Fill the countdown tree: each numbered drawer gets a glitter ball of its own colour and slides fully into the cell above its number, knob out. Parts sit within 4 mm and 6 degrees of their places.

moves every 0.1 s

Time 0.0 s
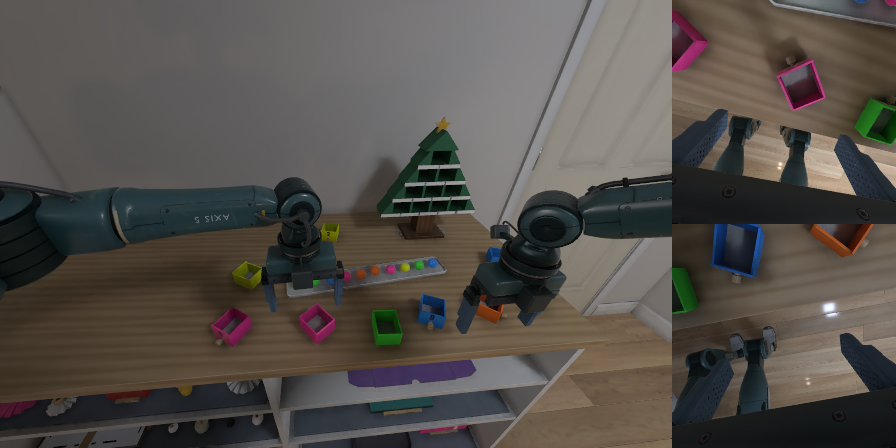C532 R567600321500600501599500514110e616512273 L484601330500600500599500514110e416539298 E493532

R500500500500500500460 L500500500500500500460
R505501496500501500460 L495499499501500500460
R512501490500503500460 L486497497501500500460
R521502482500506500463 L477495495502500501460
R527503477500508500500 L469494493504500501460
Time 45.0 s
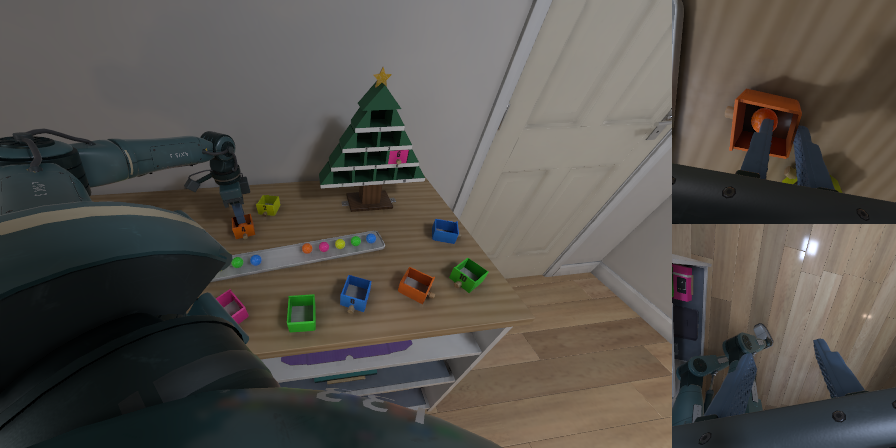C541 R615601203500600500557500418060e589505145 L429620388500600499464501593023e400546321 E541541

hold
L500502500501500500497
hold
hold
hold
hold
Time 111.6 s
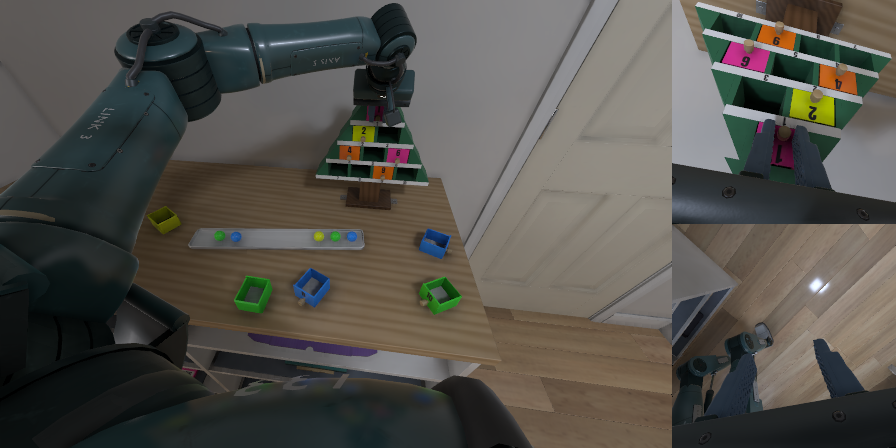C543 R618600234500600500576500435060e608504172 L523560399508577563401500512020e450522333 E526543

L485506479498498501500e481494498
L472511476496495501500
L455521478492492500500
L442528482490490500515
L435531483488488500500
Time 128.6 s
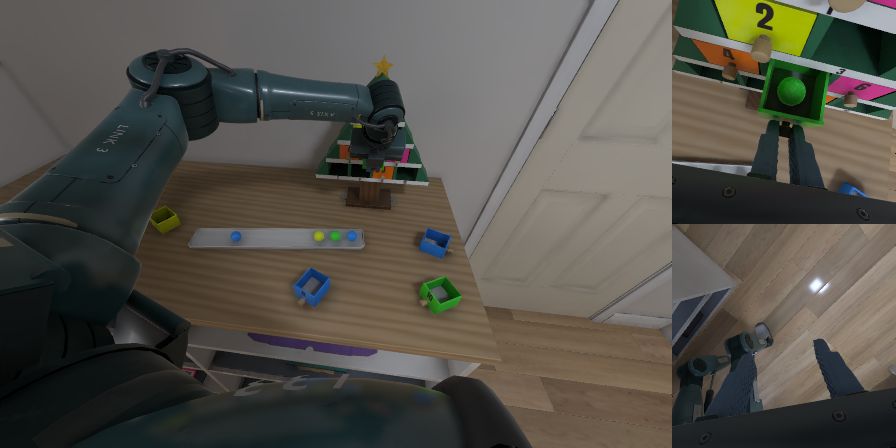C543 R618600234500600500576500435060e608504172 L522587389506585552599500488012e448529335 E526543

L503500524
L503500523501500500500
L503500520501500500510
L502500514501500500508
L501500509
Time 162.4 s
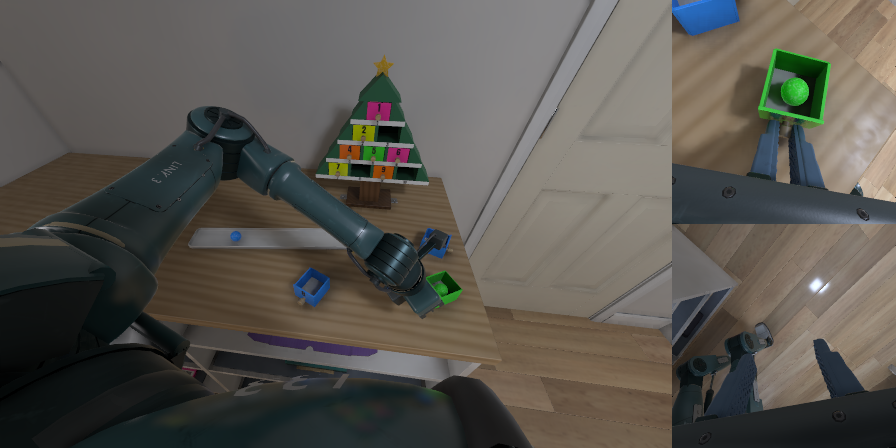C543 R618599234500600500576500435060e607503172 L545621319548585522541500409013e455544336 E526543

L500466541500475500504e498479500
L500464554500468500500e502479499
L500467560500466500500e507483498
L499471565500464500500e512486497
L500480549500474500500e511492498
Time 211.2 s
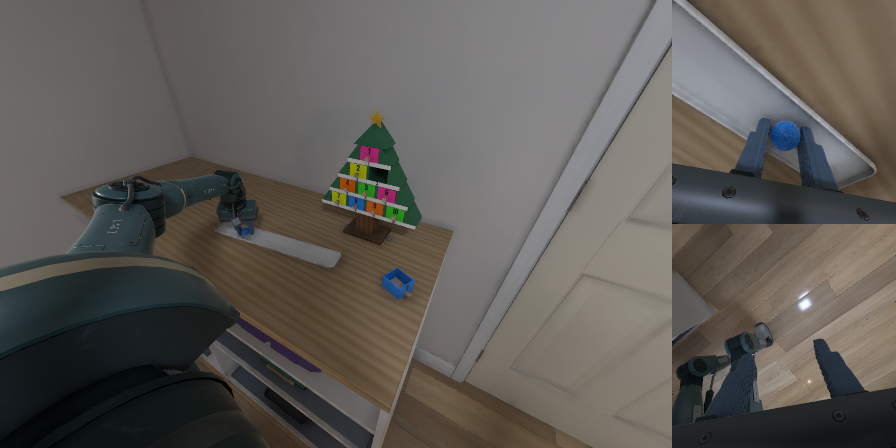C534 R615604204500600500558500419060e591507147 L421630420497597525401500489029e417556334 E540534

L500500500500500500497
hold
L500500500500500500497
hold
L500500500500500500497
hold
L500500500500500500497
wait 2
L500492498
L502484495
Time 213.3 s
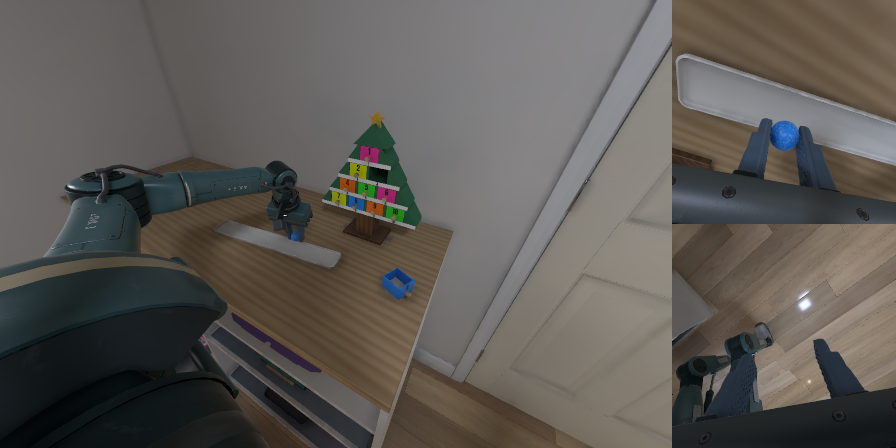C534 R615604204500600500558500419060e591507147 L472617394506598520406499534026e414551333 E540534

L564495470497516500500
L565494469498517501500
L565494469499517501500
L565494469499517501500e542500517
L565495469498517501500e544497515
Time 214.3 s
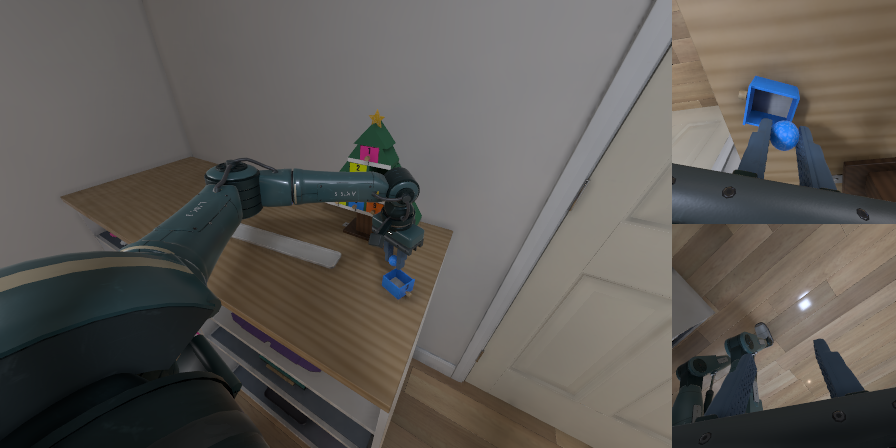C534 R615604204500600500558500419060e591507147 L536612364510599509439499580026e456553346 E540534

L511505495
L503502498500501499500
hold
L499500501
L500501501
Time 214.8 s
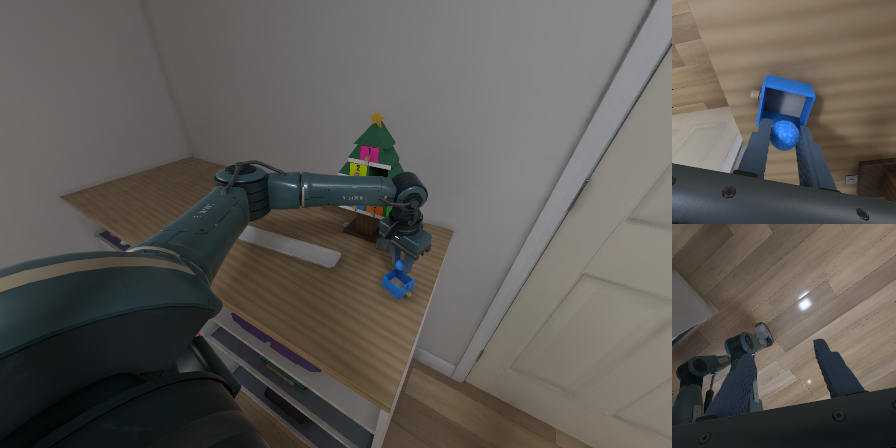C534 R615604204500600500558500419060e591507147 L539614363511599508441500581026e458553346 E540534

L500506500
L500511500
L500519500
L500524500500501500500
L500524500
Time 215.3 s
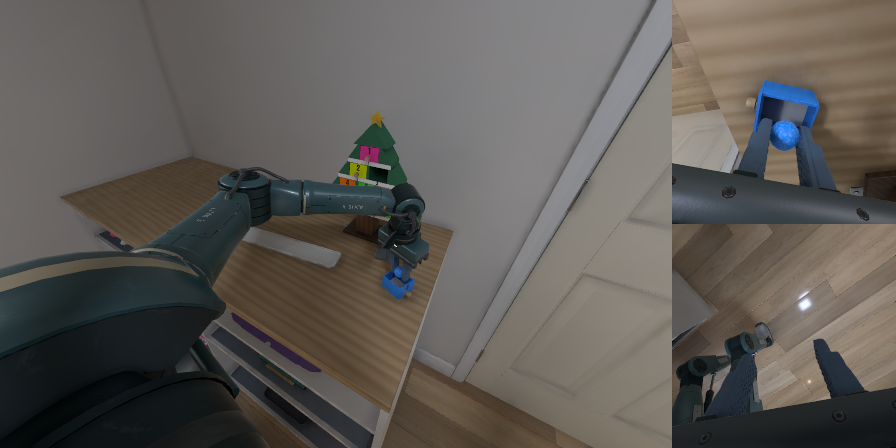C534 R615604204500600500558500419060e591507147 L539621363511599508442500581026e459557346 E540534

L500519500
L500513500
L500509500500500500504
hold
hold
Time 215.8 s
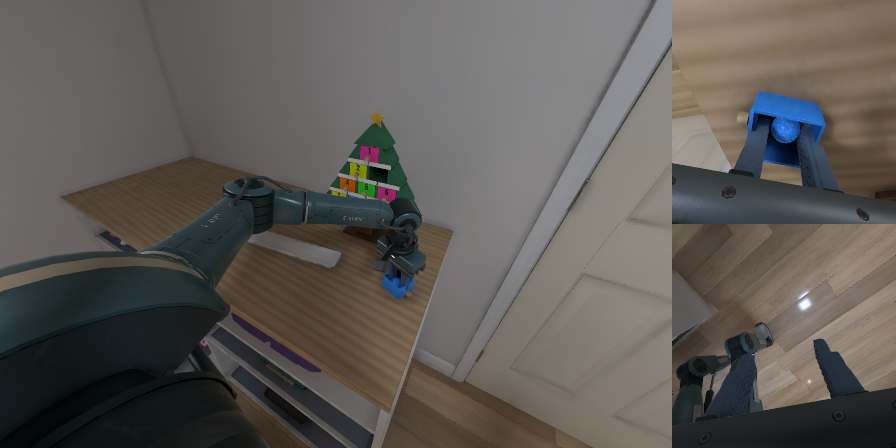C534 R615604204500600500558500419060e591507147 L539628363511599508442500582030e459560345 E540534

hold
hold
hold
hold
hold
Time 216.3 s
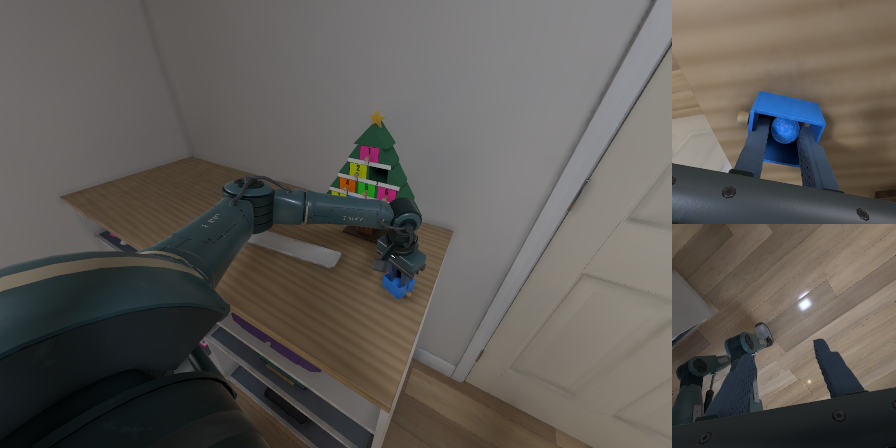C534 R615604204500600500558500419060e591507147 L539628363511599508442500582030e459560345 E540534

L500493500
L500486500
L500479500
L500478500
L501483498498505502500
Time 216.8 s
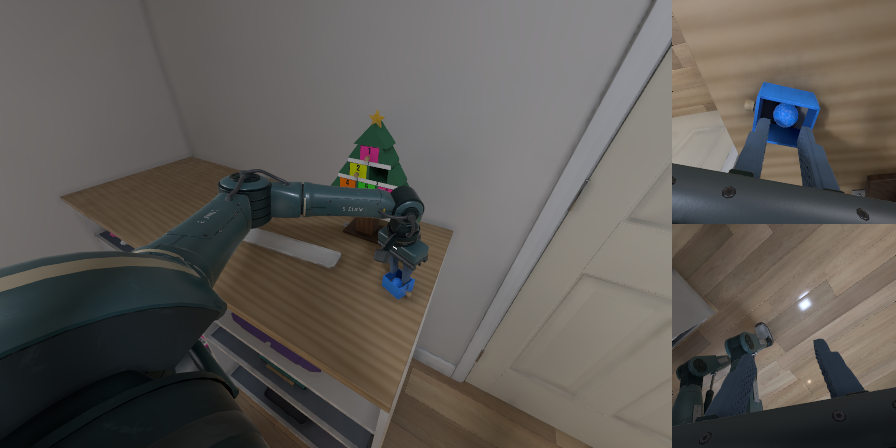C534 R615604204500600500558500419060e591507147 L539620363511599508442500582030e459556346 E540534

L502492494497513506500
L504499489496526511500
L506501484495538516510
L507502482496545520500
L507501483499548522500
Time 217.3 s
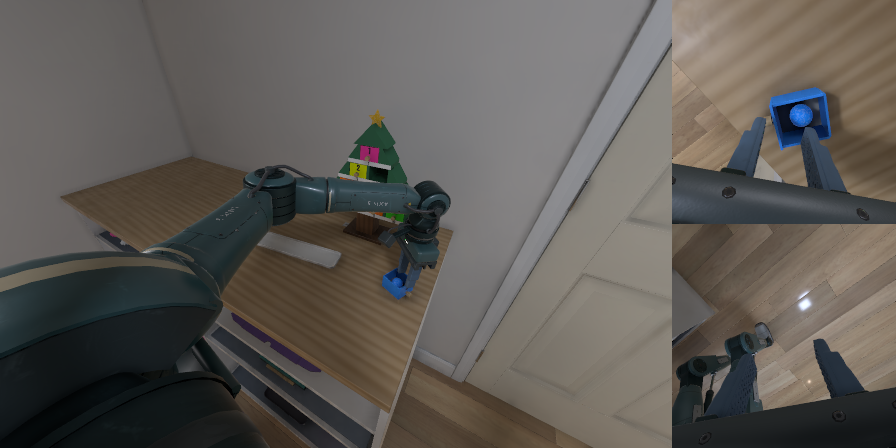C534 R615604204500600500558500419060e591507147 L541618356490600500491499600040e472555345 E540534

L507500486503550523500
L508500488506549521500
L509500489509545518500e530489489
Re501500500 L510499491511540515500
L508499494509530510500
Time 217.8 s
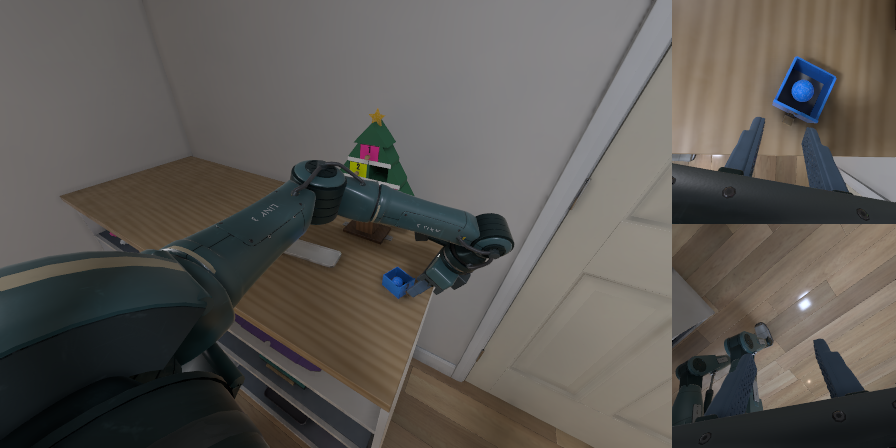C534 R615603204500600500558500419060e591507147 L546618350467589533570500572040e491549339 E540534

L505499496506519506500
L502501499503509502500
hold
hold
hold
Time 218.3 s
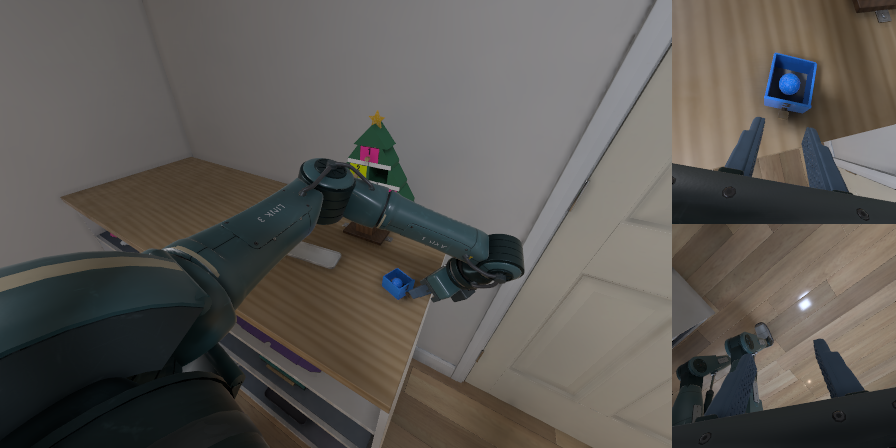C534 R615604204500600500558500419060e591507147 L547618349470585543581500558040e493548338 E540534

L497508503500499500486
L495517508500499501500
L493524511500499501500
L494525511500499500500
L495519508
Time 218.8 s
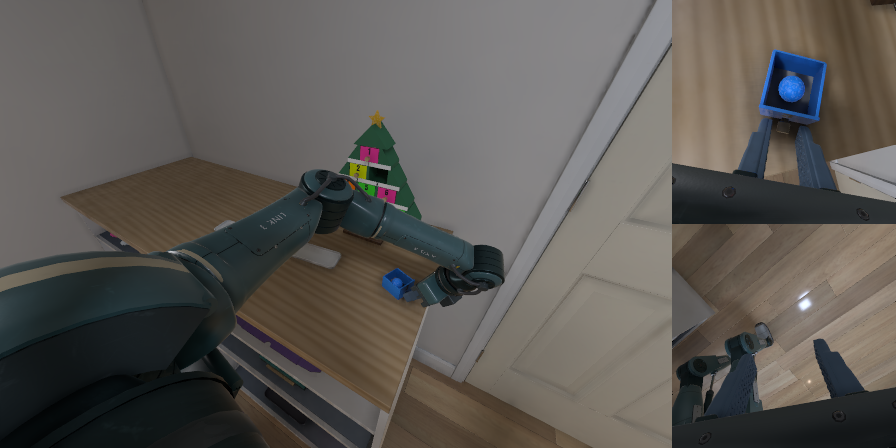C534 R615604204500600500558500419060e591507147 L544628354468585543580500559026e492553338 E540534

L497510505
L499504502
hold
hold
L500499500500500500483
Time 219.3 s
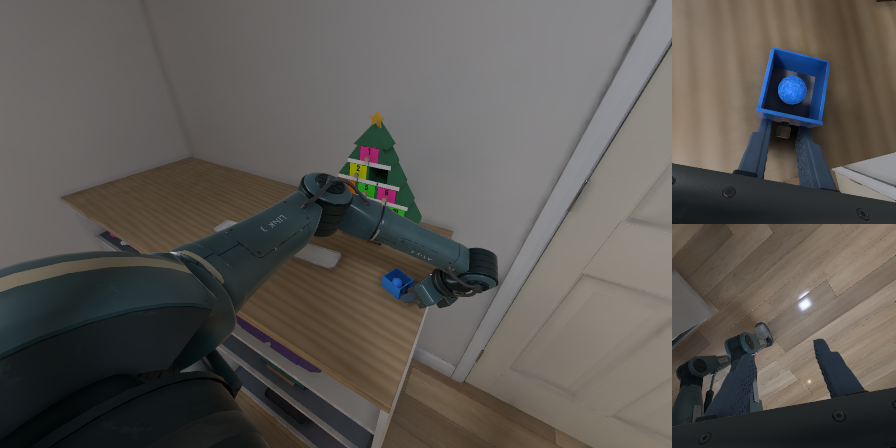C534 R615604204500600500558500419060e591507147 L544630354468585543580500559024e492554338 E540534

hold
L500500500
hold
hold
L500500500500500500497
L500500500500500500497
L500500500500500500497
L500500500500500500504
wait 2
L498491502500502500500
L495481506500505499500
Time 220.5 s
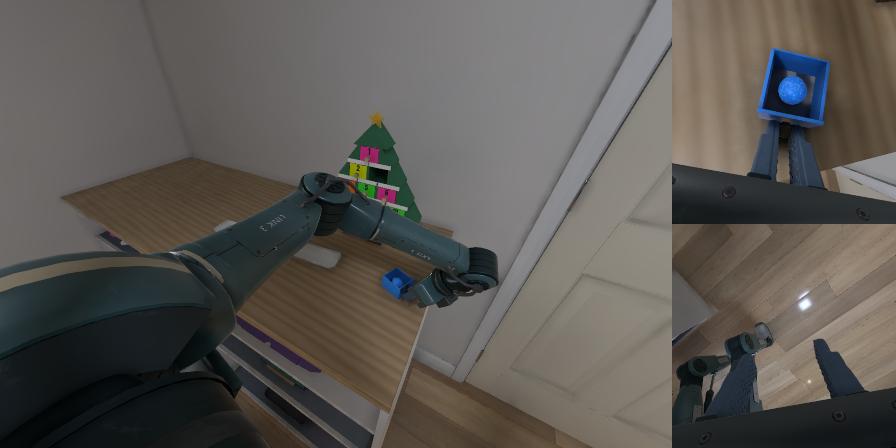C534 R615604204500600500558500419060e591507147 L543629355469585543581500558012e491554339 E540534

L489473514500512499500
L484468521500518500500
L479464526500522501500
L477462528500525501500
L477463528500526500500
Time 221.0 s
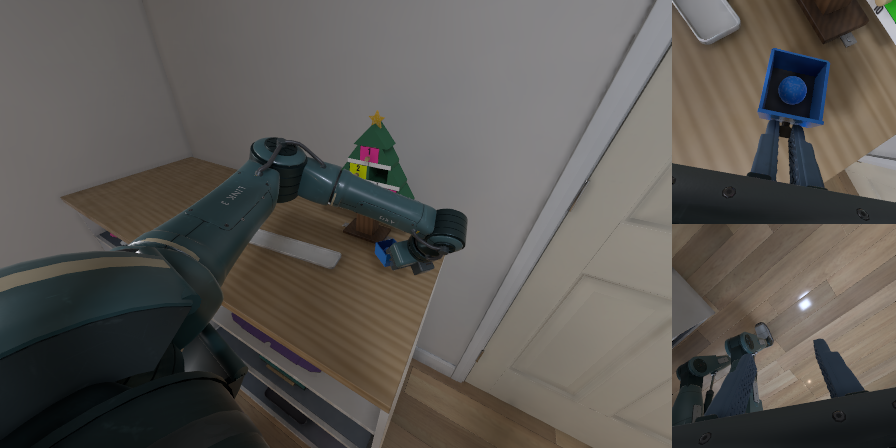C534 R615604204500600500558500419060e591507147 L535611366485585551596500528012e471541345 E540534

L477463529500526500500
L477463529500526500500
L477462529500526501500
L478462527500526501500
L479462528500526500500
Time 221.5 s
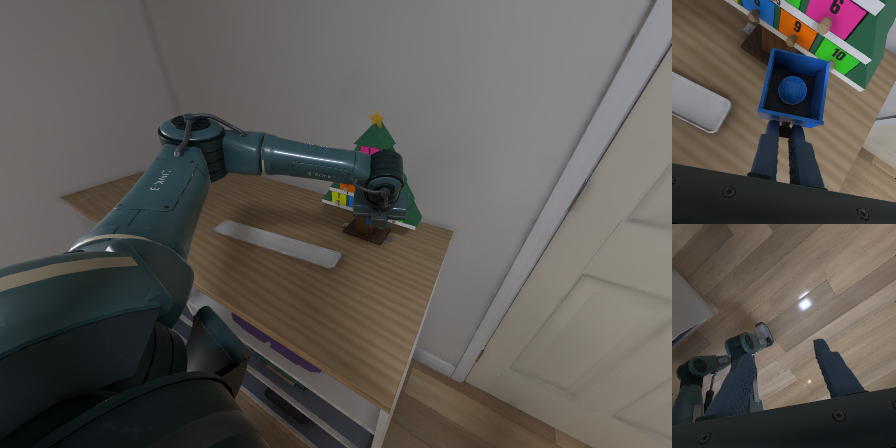C534 R615604204500600500558500419060e591507147 L522591381511585552598500480012e442534344 E540534

L482466530500524500500
L488471531500520501500
L494479526500515501500
L498488518500509500500
L500495509501504500500
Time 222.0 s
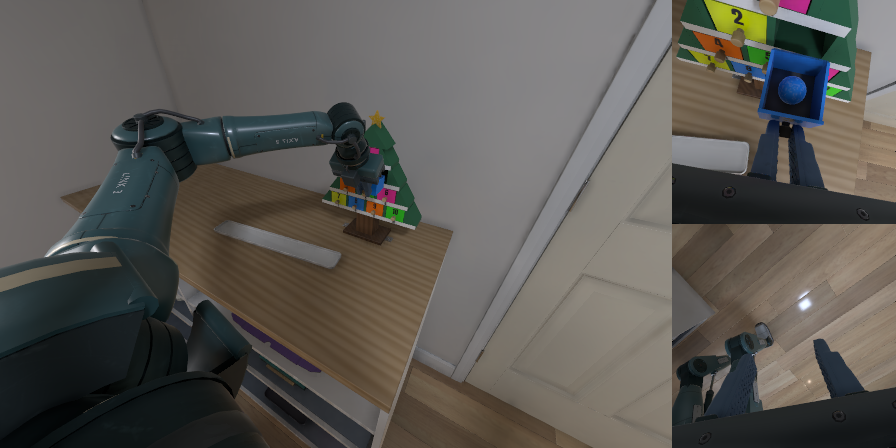C534 R615604204500600500558500419060e591507147 L517578395527585545587499450012e432534341 E540534

hold
hold
hold
L500500500
L501500501
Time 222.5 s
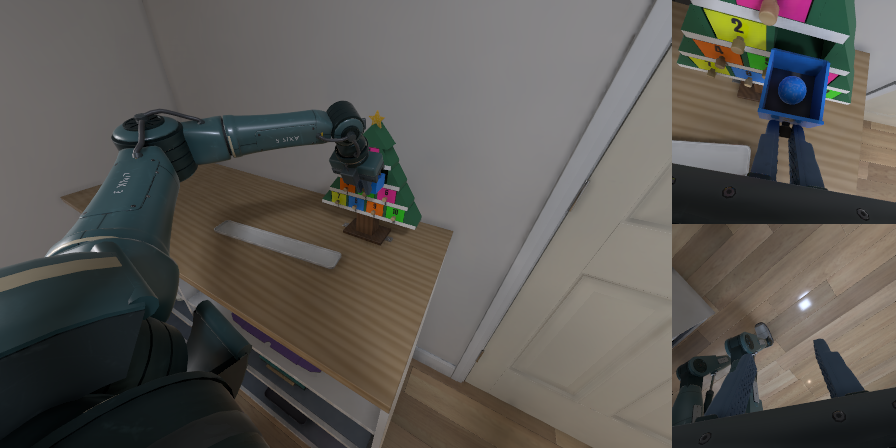C534 R615604204500600500558500419060e591507147 L517577396527585546586500449012e433534341 E540534

L502500503
L503500504
L503499505
L503499505
L503500505
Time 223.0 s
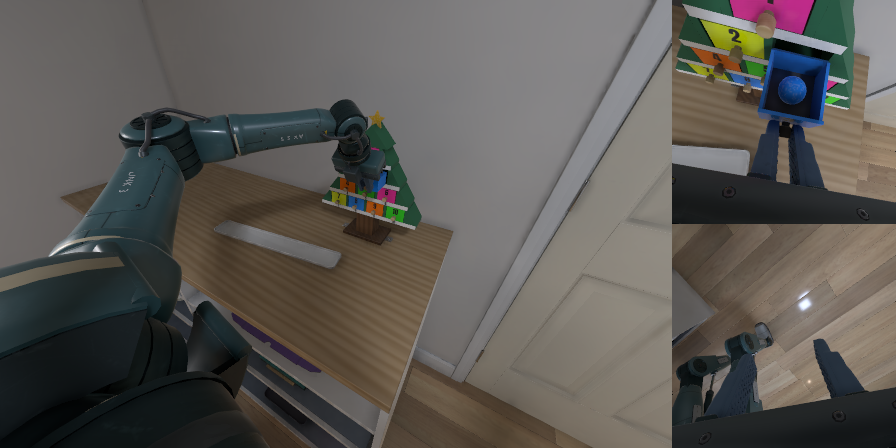C534 R615604204500600500558500419060e591507147 L518577398527585546586500449012e435533341 E540534

L503500504
L502500504
L502500504
L502500503
hold
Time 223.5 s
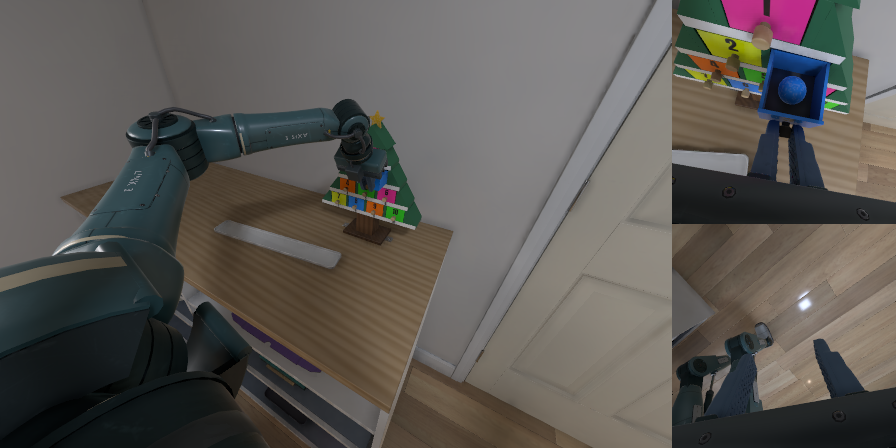C534 R615604204500600500558500419060e591507147 L519577400527585546586500449012e437533342 E540534

hold
hold
L503500505
L506500511
L510501518
L512500521
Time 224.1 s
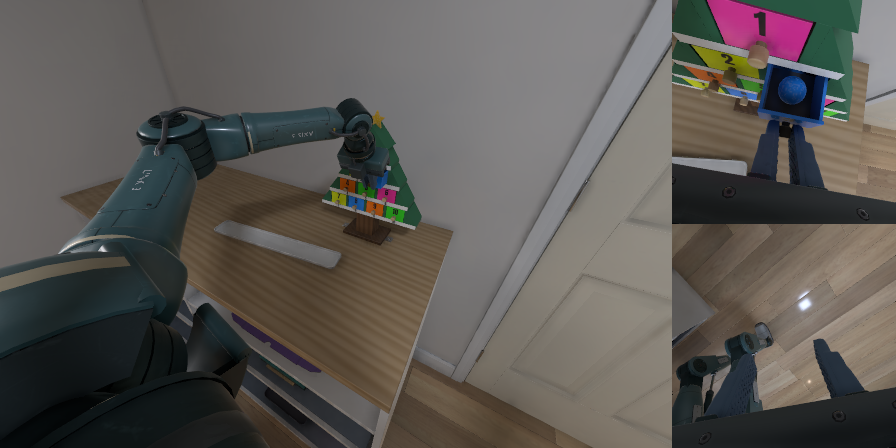C534 R615604204500600500558500419060e591507147 L522577404527585545586500449012e441533343 E540534

L512500520
L510500518500500500510
L507500512500500500508
L505500507
L502500504
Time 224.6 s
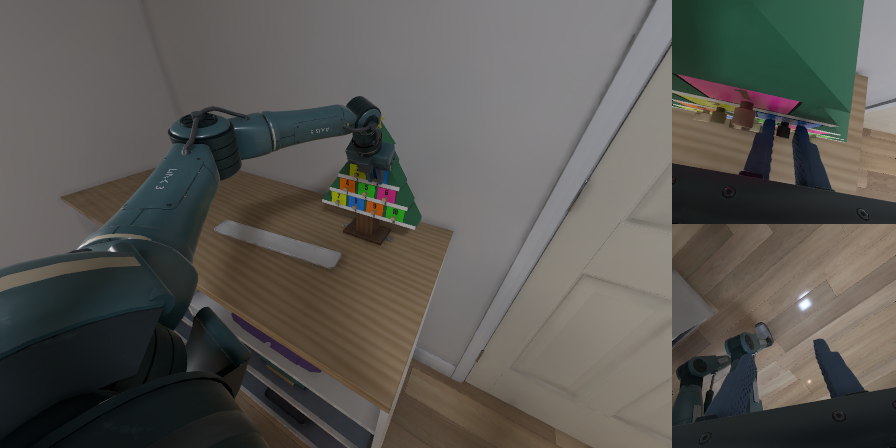C534 R615604204500600500558500419060e591507147 L526577412527585545586500449020e449534345 E540534

hold
hold
hold
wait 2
L497500495
L492499488
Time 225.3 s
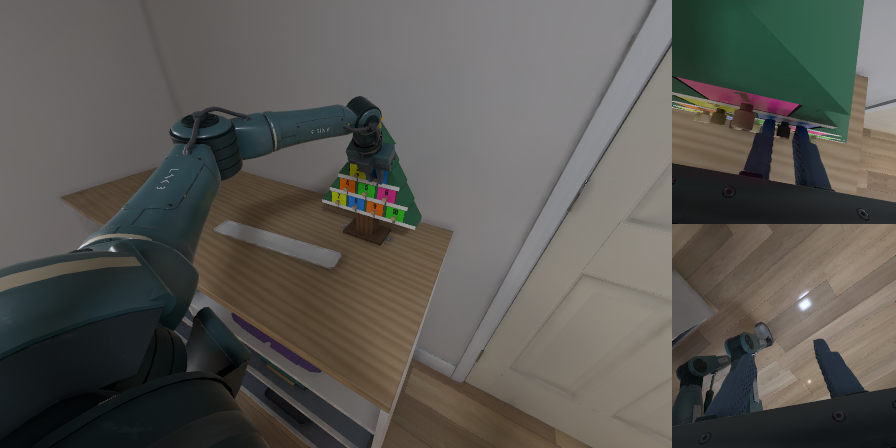C534 R615604204500600500558500419060e591507147 L526577412527585545586500449020e449534345 E540534

L482496480501500500500
L472492474501500499540
L461487471502500499540e451498486
L454482470502500499540
L453481471502500498540
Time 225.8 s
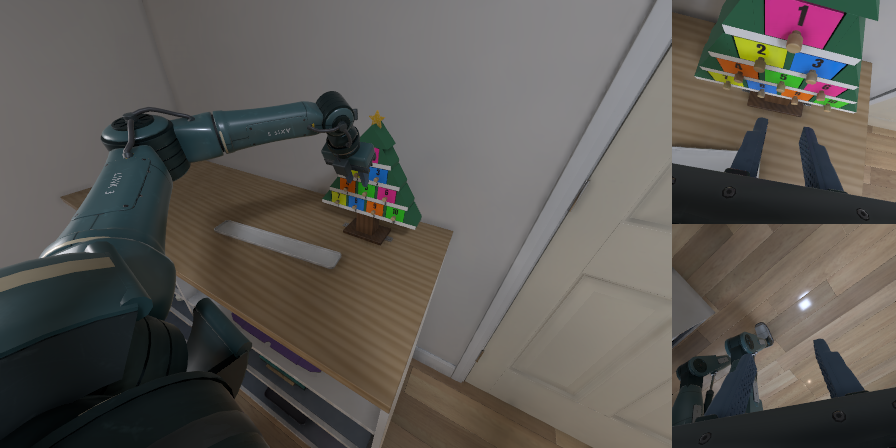C534 R615604204500600500558500419060e591507147 L510572398528583548586500449038e427533339 E540534

L456482474502500498540
L467487482501500499533
L480492489501500500500
L492496495
hold
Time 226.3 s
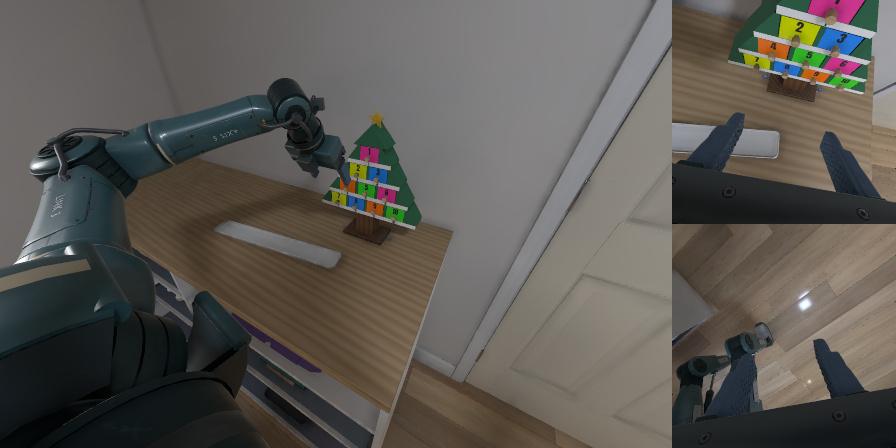C534 R615604204500600500558500419060e591507147 L495566389530581550586500449080e412538331 E540534

L499500500
hold
L500500500
hold
hold
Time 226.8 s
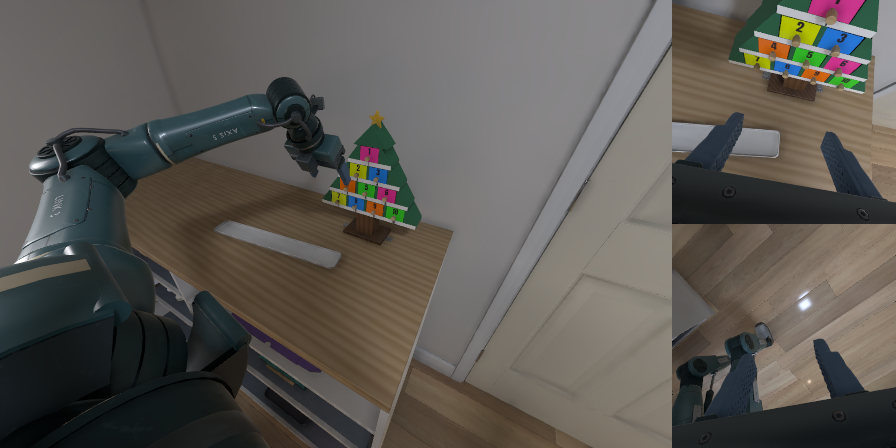C534 R615604204500600500558500419060e591507147 L495566389530581550586500449080e412538331 E540534

hold
hold
hold
hold
hold
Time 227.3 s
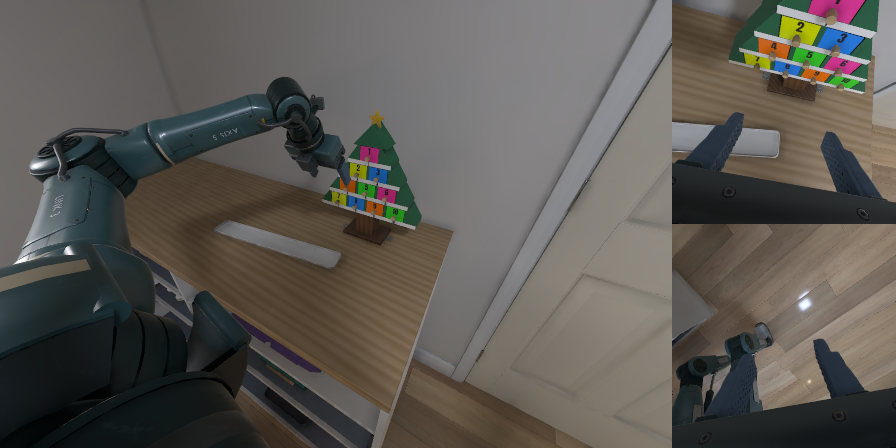C534 R615604204500600500558500419060e591507147 L495566389530581550586500449080e412538331 E540534

done
